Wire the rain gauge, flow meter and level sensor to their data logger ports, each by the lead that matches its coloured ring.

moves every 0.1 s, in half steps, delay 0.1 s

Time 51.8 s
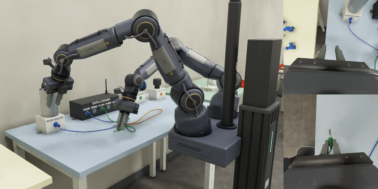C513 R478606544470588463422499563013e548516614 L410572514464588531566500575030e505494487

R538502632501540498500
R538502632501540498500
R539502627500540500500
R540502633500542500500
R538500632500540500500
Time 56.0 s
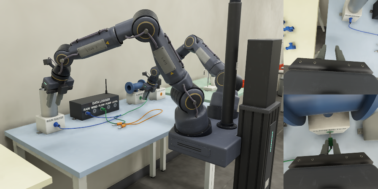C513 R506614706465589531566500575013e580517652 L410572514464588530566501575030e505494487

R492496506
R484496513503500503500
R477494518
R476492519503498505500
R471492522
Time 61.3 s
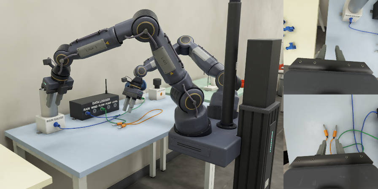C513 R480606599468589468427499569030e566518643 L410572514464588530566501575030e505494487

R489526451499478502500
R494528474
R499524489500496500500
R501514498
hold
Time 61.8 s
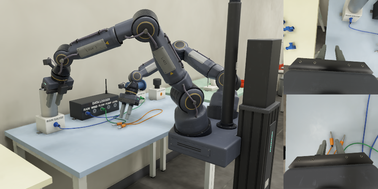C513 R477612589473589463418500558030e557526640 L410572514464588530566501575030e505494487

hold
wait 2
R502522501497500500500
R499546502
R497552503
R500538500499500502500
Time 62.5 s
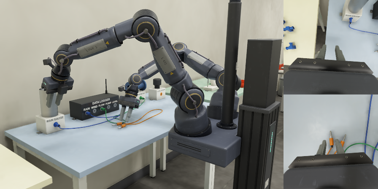C513 R476619589473588462418500558030e555531641 L410572514464588530566501575030e505494487

R504520501
hold
hold
R501498498500500500470
hold
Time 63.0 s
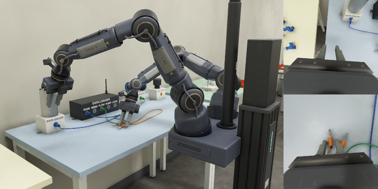C513 R476622590473588461418500558030e555533642 L410572514464588530566501575030e505494487

hold
hold
hold
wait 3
R502472501
R502446507502504501500
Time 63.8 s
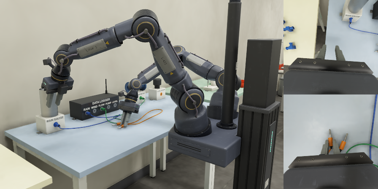C513 R476622589473588461418500558012e554533642 L410572514464588530566500575030e505494487

R502426528502524501500
R506426552500544500500
R505448575500560500500
R506478586500570500500
R505498590500576500500
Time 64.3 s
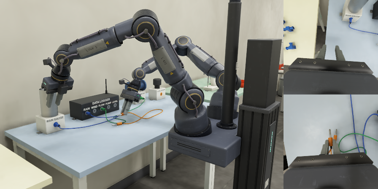C513 R477607599463588471438500578012e563517640 L410572514464588530566501575030e505494487

R505504593500578500500
R506504592500576500500
R507504595502578501500
R506502592502578501500
R506502592500576500500
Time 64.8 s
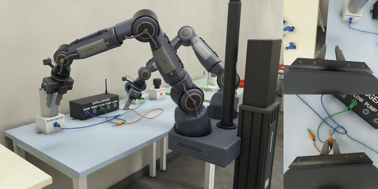C513 R477608624453588501502500600012e564505626 L410572514464588530566501575030e505494487

R505502590500572500500e466502445
R501506585501568498500e462516455
R489512575501554498500
R479516566500536500500
R472518552502520501500
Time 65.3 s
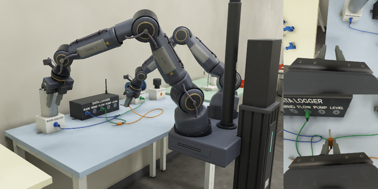C513 R476610648463588529562500579012e554508614 L410572514464588530566501575030e505494487

R473518535
R479514522
R487508515500500500500
R495502506
hold
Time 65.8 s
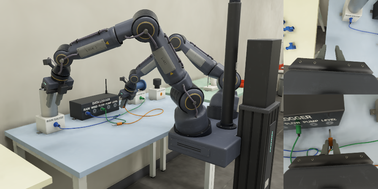C513 R470614655465588532566499575012e550514616 L410572514464588530566501575030e505494487

hold
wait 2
R502498501498500499500
R499498504495500496500
R498498506492500494500
R496496507492500494500
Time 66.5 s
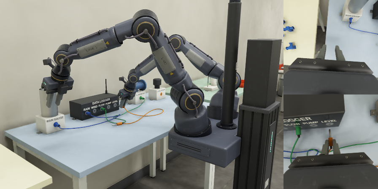C513 R470614656467589530566499575012e550516619 L410572514464588530566500575030e505494487

R496496507495500493500
R494498508
R494498508
R494498508
R494498508
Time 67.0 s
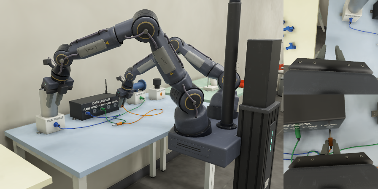C513 R468614657470592527566499575012e549518621 L410572514464588530566500575030e505494487

R494500508
R494498508
R494498508
R491498511
R494500508
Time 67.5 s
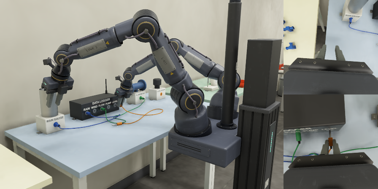C513 R466614659470591527566499575012e548521622 L410572514464588530566501575030e505494487

R495498506
R492498509
R490498512
R486498514500498503500
R486498514
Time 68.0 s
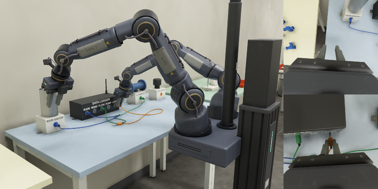C513 R464614660472592527566499575012e547523623 L410572514464588530566501575030e505494487

hold
R503498500500500500500
R503498500502500501500
hold
hold
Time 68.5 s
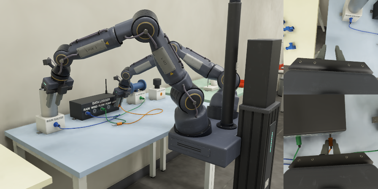C513 R464614661471592527566499575012e547524624 L410572514464588530566500575030e505494487

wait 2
R494496508502500504500
R486494517503498505500
R478492523505498507500
R473492529
R470490532507500511500
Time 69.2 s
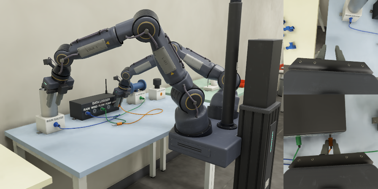C513 R463614662471592526566499575012e547525624 L411572514464588531566501575030e505494487

R469490534
R473490529
hold
hold
R490492515505500507500
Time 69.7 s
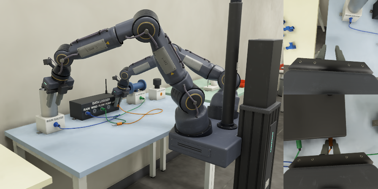C513 R461614663471592526566499575012e546528625 L410572514464588531566500575030e505494487

R496494507503500505500
R503496503503500503500
R507498498502500501500
R508498496
hold
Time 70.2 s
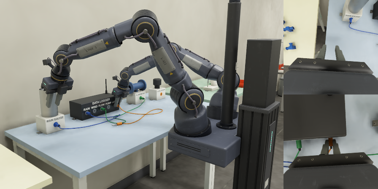C513 R461614663470592527566499575012e546526625 L410572514464588530566500575030e505494487

hold
R503496500500500500500
hold
hold
hold
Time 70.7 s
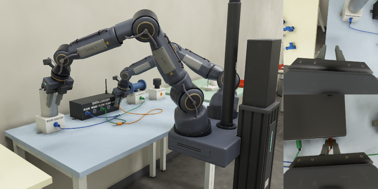C513 R461614663470592527566499576012e546526625 L410572514464588530566501575030e505494487

R503498500
hold
hold
hold
R503498500500500500518
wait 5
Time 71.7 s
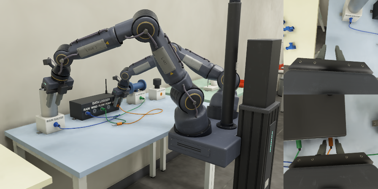C513 R461614663470592527566499576030e546526625 L410572514464588530566501575030e505494487

hold
R511486493
R524464481497502500500
R535444459499494502500
R539434436500480500500
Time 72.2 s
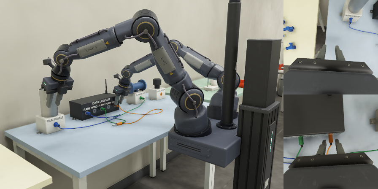C513 R465608659470592526565500576030e550518623 L410572514464588530566501575030e505494487

R530448405502458501500
R520478383502440504500
R510504370502428504500
R506508369502424504500
R506510369499424504500
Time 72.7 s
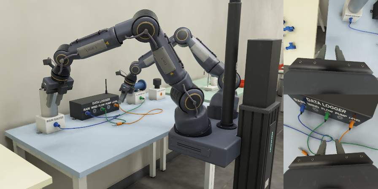C513 R469603629458590508517500598030e560506622 L410572514464588530566500575030e505494487

R508510376499428504500
R506510390499436504500
R506510400497442503500
R504516424497456503500
R504526449499470502500
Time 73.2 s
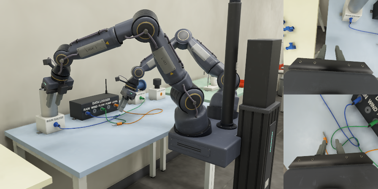C513 R470606603457589484466500594030e560509627 L410572514464588530566500575030e505494487

R505532470499482502500
R503524487
R503516497500498500500
hold
hold
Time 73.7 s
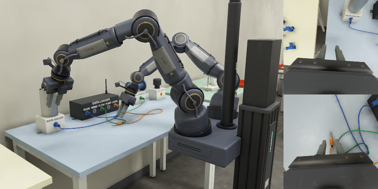C513 R471612598459589479455500589030e557514629 L410572514464588530566501575030e505494487

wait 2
R502518501499498502494
R502536501499496502500
R503542503
R502534501
R502526501
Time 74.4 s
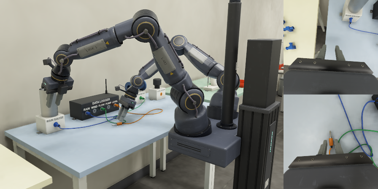C513 R470618598459588478454500589024e554518630 L410572514464588530566501575030e505494487

R503518500
R503510500
hold
R502498501
R502498501500500500476
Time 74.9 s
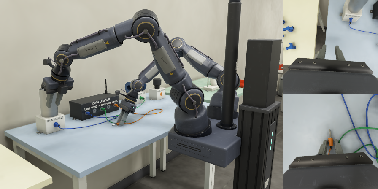C513 R470623598459588478454500589024e553521630 L410572514464588530566501575030e505494487

hold
R503498500
hold
hold
hold
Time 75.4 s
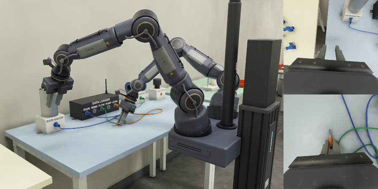C513 R470623598459588478454500589012e553521630 L410572514464588530566501575030e505494487

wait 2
R502470501
R506442505502500501500
R524424528502508501500
R543426555500516500500
R558448583500522500500
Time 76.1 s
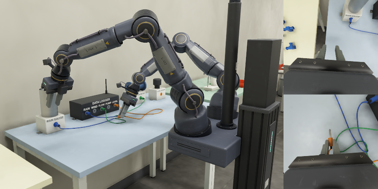C513 R473611602457588480457499590012e558514630 L410572514464588530566500575030e505494487

R571478599500526500500
R577500604500528500500
R578502606500530500500
R579502608500530500500
R577502607500530500500
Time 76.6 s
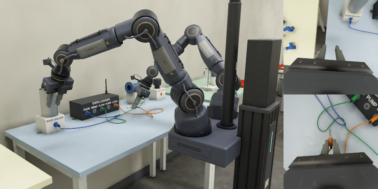C513 R493607631453588492483500599012e579503638 L410572514464588530566500575030e505494487

R577502607500530500500
R579502608500530500500
R579502608500530500500
R580502610500530500500
R579502608500530500500
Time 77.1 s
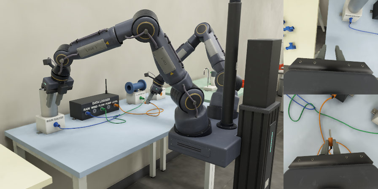C513 R514608659453588505510500599012e596501644 L410572514464588530566500575030e505494487

R577502604500530500500
R576500606501530498500
R580500610501530498500
R577502607500530500500
R578502606500530500500
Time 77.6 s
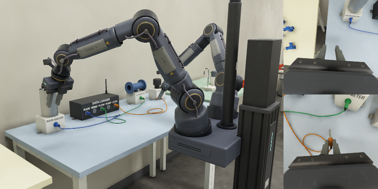C513 R532608684456588516534500594012e606502647 L410572514464588530566500575030e505494487

R577502604500530500500
R578500606502530501500
R576502606503528500500e529524522
R568502596501526498500
R546508588500522500500
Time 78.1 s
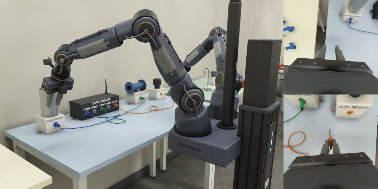C513 R553609714462588528559500581012e616508653 L410572514464588530566501575030e505494487

R518514578500518500500
R489520556
R474518541
R477514525
R483508514
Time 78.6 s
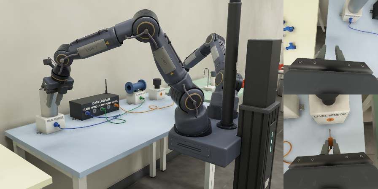C513 R551614729465588531565500576012e611517660 L410572514464588530566501575030e505494487

R492502506
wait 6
R501498498
hold
hold
R498498506500502500500
R492500512
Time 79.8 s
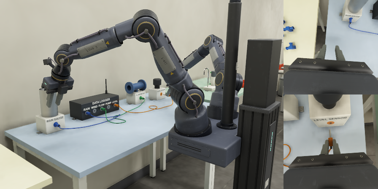C513 R550614730465588531565500576012e610517661 L410572514464588530566501575030e505494487

R491500514
R491500511
R489498509502500501500
R488498511
R488498511
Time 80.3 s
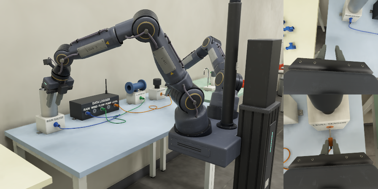C513 R547614733465588532566500575012e608520662 L410572514464588530566501575030e505494487

R489498509
R493498505
hold
hold
hold
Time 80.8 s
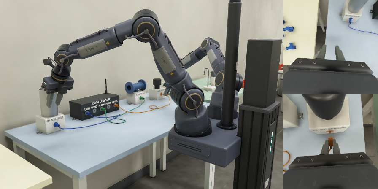C513 R545615735465588532566499575012e606522663 L410572514464588530566501575030e505494487

R493496505
R487496510502500501500
R481494513
R477494515502500504500
R476492516503500505500
R473492516506500505500
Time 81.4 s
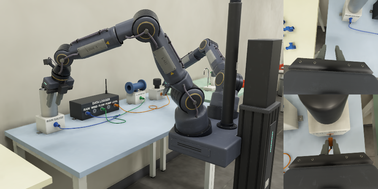C513 R543614737466588531567499575012e604524664 L410572514464588530566501575030e505494487

R468490523
R462490526506500508500
R464488524
R466488521508500509500
hold
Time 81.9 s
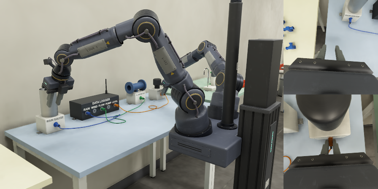C513 R541614739466589531567500574012e601527665 L411571514464588531566501575030e505494487

hold
hold
R481492513508498506500
R494496508505498504500
R502498501503500503500
R507502498502500501500
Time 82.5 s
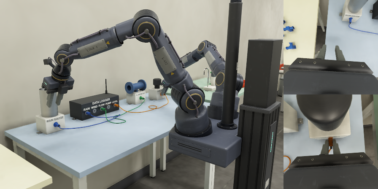C513 R541614739466589531566499575012e602526664 L410572514464588530566501576030e505494487

R508502496
hold
hold
R501498498500500500500 B500500500
hold
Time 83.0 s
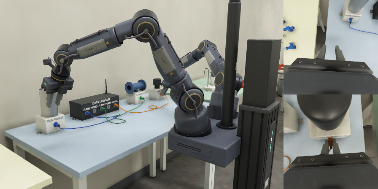C513 R541615739465588532566499575012e602525664 L410572514464588530566501576030e505494487

hold
hold
R503498500500500500518
hold
hold
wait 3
